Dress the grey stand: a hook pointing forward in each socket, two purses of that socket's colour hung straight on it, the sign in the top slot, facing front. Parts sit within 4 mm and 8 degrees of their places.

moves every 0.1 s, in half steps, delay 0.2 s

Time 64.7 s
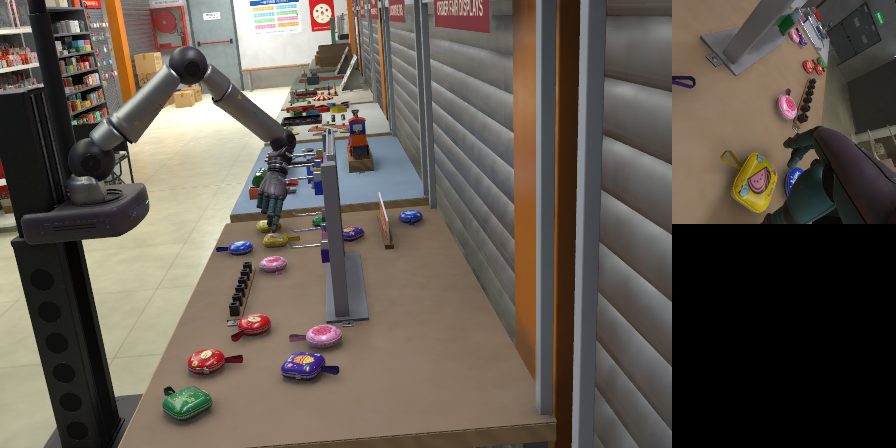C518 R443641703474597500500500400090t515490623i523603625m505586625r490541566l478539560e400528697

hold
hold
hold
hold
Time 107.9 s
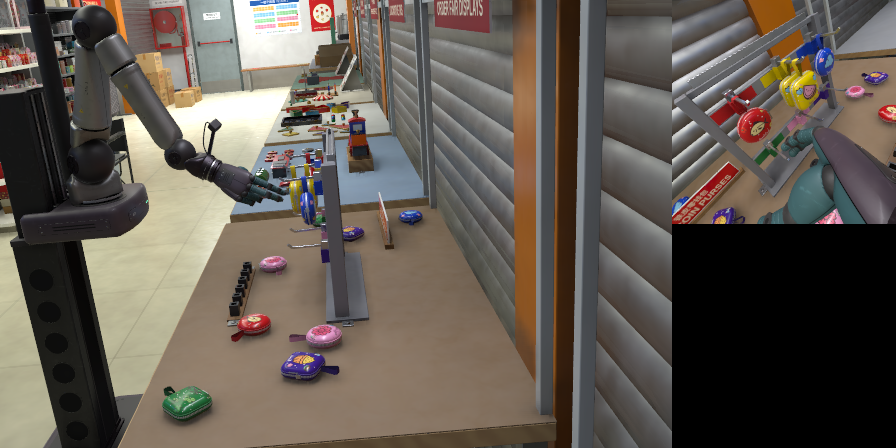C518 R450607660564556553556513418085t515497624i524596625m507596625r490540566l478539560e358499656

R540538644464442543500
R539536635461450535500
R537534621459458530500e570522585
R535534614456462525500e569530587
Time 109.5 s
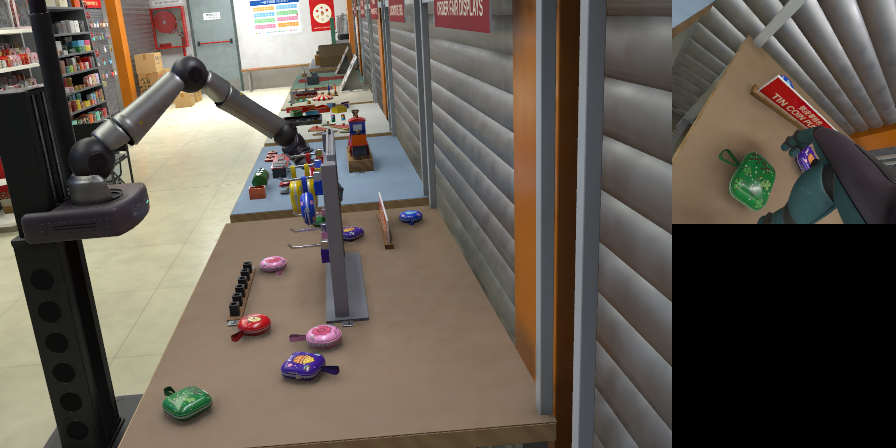C518 R476641742492597475595500470085t515497624i524596625m507596625r490540566l478539560e395536719

R501524498
R501550498
R501568498
R499562497t500506500i500494500m500494500
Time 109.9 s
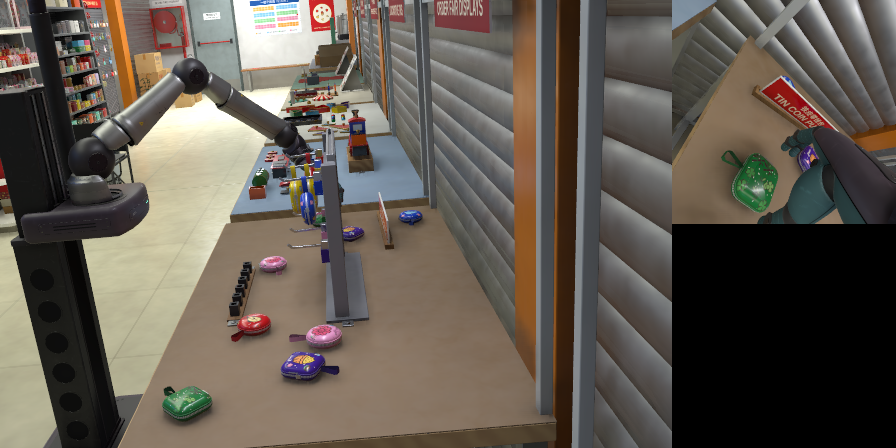C518 R477642742493597475595500470085t515497624i524596625m507596625r490540566l478539560e395537720

R499542497t500512500i500488500m500488500
R499520497t500512500i500489500
Rt500508500i500496500m500496499l501500499
Rt501520499i499492500m499493499r500500497l501501498
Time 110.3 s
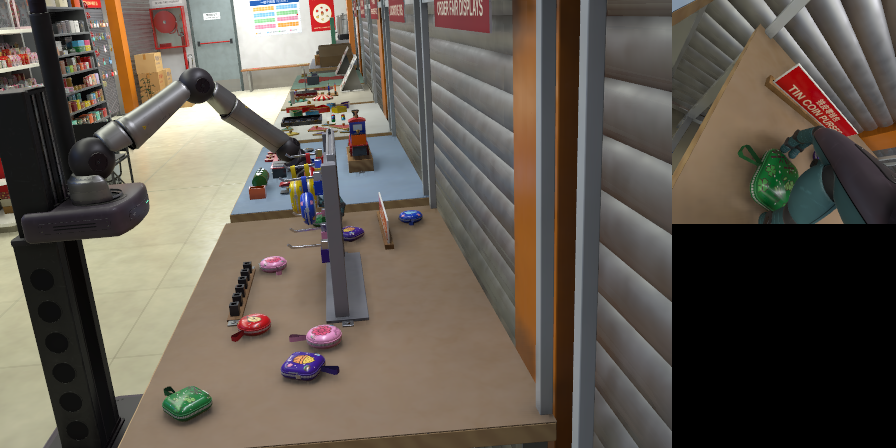C518 R477653742492597475595500470073t515503625i524590625m507590625r490540566l478539560e397544722

Rt502533496i499486500m499486498l501500497
Rt502534495i499483499m499484498r500500497l501500497
Rt502534494i499481498m500482497r500500497l501500497
R497496497t502531495i499482498m500483497
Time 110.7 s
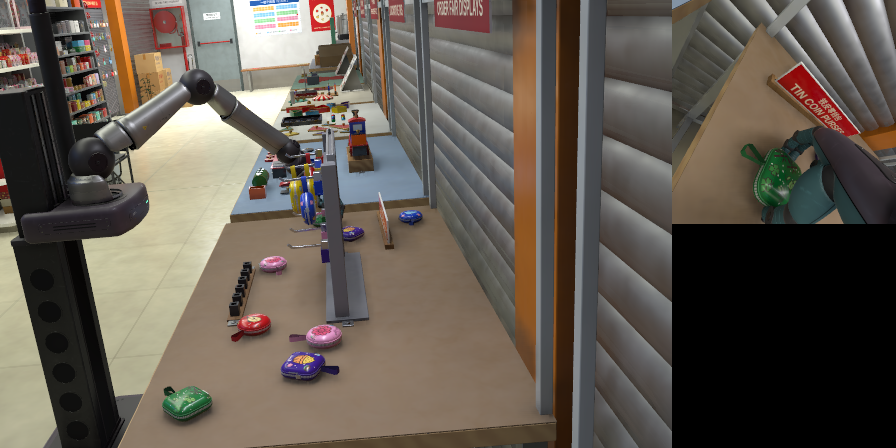C518 R477653742492597475595500470064t515508625i523587625m506587625r490540563l479539557e397545723

R496478489t502529496i499484499m500485498r500500497l500500498
R493456477504500500500t502527496i499486499m500486498l500500498
R485440443521502503500t502525497i499488499m500488498r500501497l500500498
R475440408541504505500t501523498m500489499l500501498
R468450379560510507500t501521498i500489500m500490499r500501498
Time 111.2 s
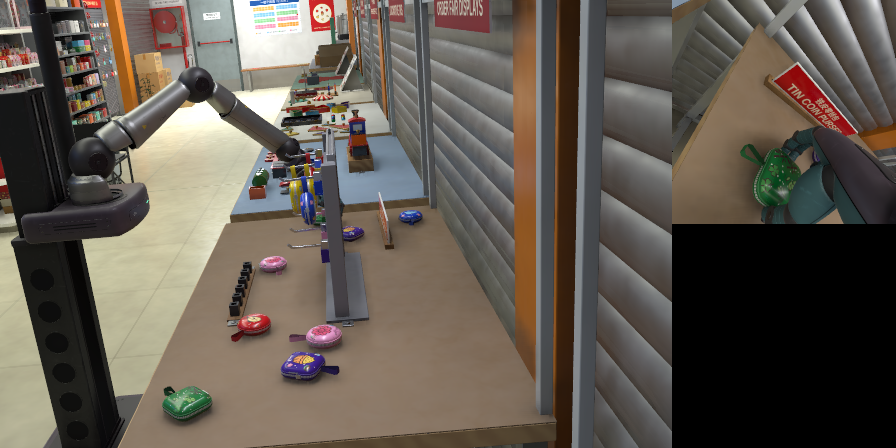C518 R477651741492597476595500470064t515507625i523586625m506586625r490540560l479539554e397542721

R462460368575514504500t501520499i500490500m500491499r500501498l500501499
R458468366580522498500t501519499l500501499
R457472368579528489500r500501499
R458478372574536480500t501522498i499489500m499489499r500501499l500501499
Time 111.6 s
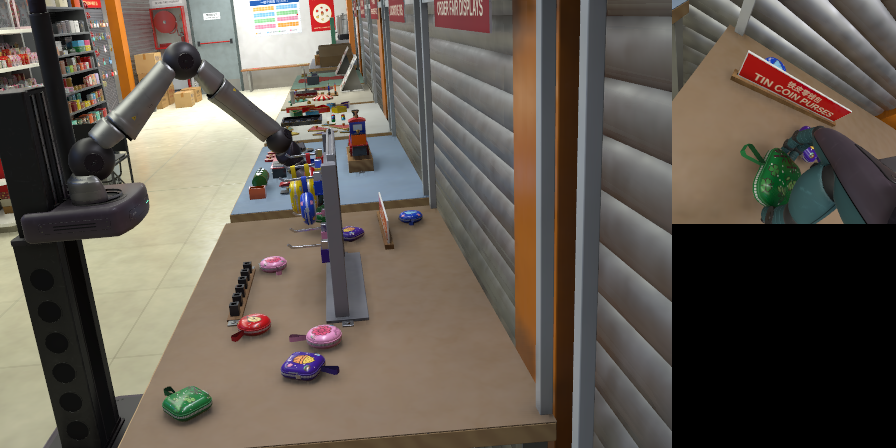C518 R472642724489599507594513468065t515507624i524586625m507587625r490541557l478540552e394523701

R456484376568544473500t501525497i499488499m499488498
R456488380558552467500i499487499
R456490385550558461500
R459490388536562457500
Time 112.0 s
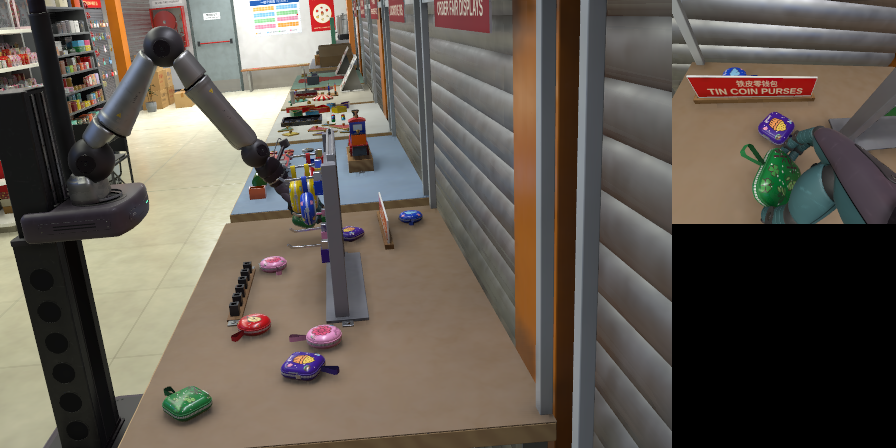C518 R465638703505586551588520457065t515507625i524586625m506586625r490542556l478542551e390514678

R460492391528566456500t502523498i499488500
R461494394520570454500
R463498399514572454500t502522498i499489499m500490498
R466500402508574456500t501522498i499489499
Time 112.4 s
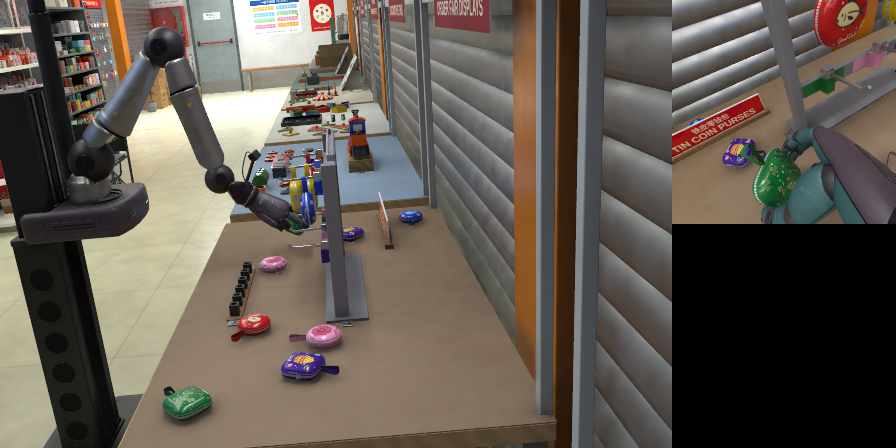C518 R459635683546564562571515432065t515507624i524586625m506586625r490542556l478542551e392516678

R470502408503574458500t501523498m500489499
R475504413502572461500e554578521
R482506420500566465500
R498508434499550471500
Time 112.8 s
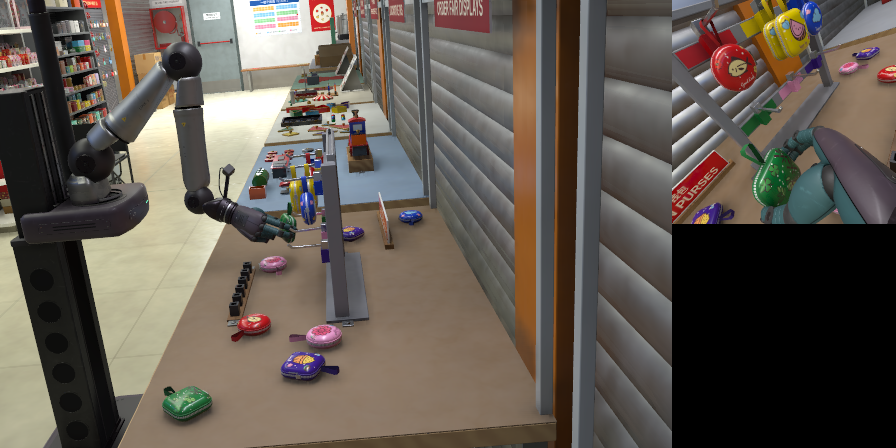C518 R454634664583543536537505407065t516507624i523586625m506586625r490542556l478542551e402526680

R514506447500532480500t500521498m500490498
R515504465500516489500
R509502484
hold
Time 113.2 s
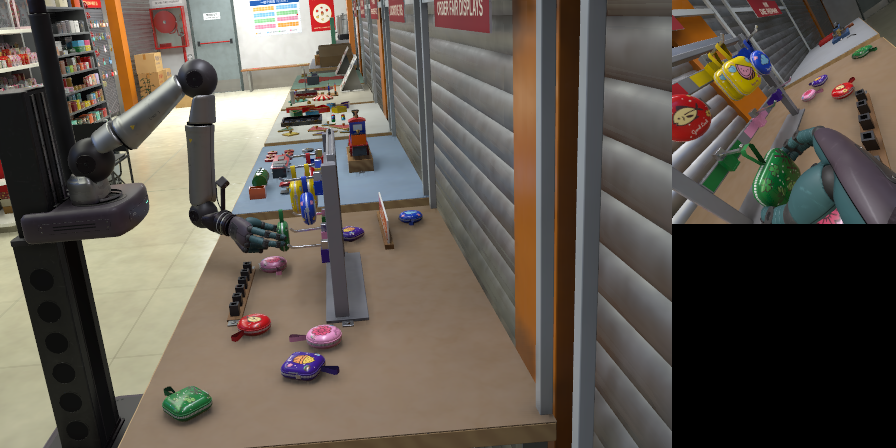C518 R454635650596527506506500400065t516507624i523586625m506586625r490542556l478542551e409537681

R500500500500502500500
hold
hold
hold
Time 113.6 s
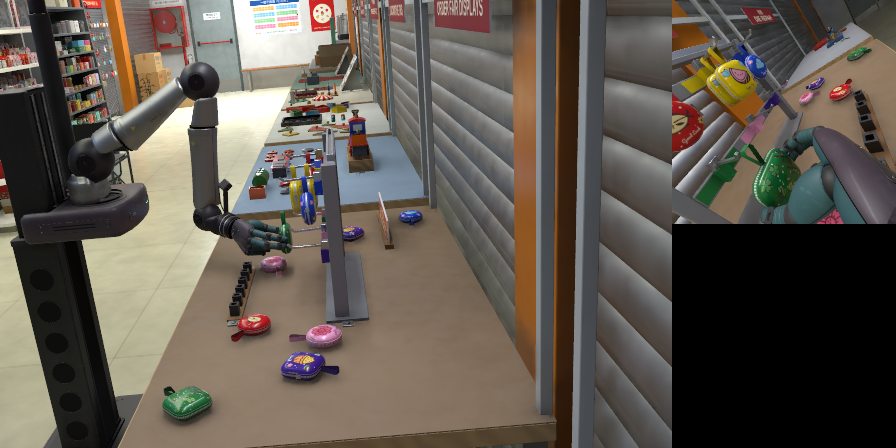C518 R455635648597526503503500400065t515507624i523586625m506586625r490542556l478542551e409538681

R507496499502500501500
R516492498501500503500
R524492500
R529494499
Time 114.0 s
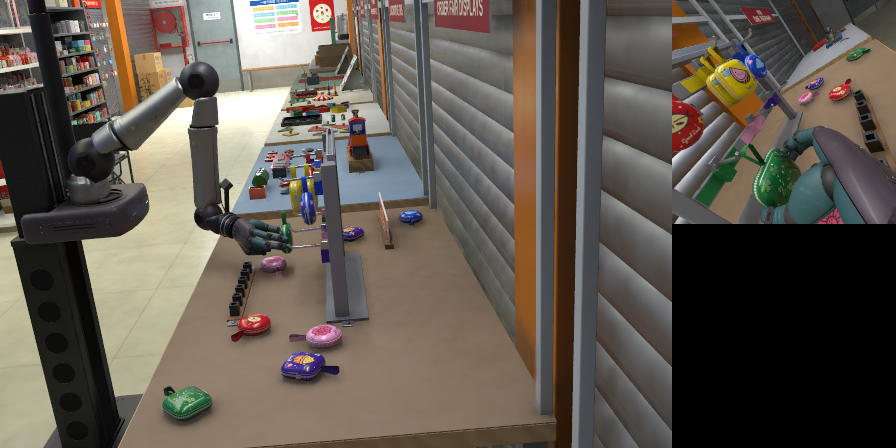C518 R456635648597526502502500400065t515507624i523586625m506586625r490542556l478542551e409538681

R531500498
R533504499
R535508500
R537510501
